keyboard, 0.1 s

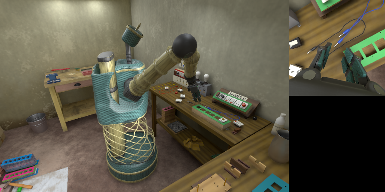R 429 612 1161, 39 92 8, -25 20 -95, 42. Base. Camera 1444, -2 44 90, 100 4 0

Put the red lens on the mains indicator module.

> a11 w26 q4
